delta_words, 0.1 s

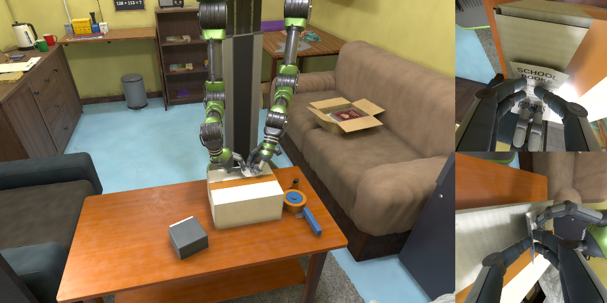R 44 772 970, 73 67 15, 65 -74 13, 0, tips 0 -5 145, 12 7 147, -12 8 146. L 94 785 989, -49 87 6, 20 18 -96, 11, tips 0 13 144, 12 -15 146, -12 -14 146. Base. Camera 956, -1 58 82, 100 2 0

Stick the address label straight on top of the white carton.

R up 1 tipaway 0t500507497i500493497m500493497 L down 5 away 2 tipaway 1 open 6t500507503i500500500m500500500 B500500500
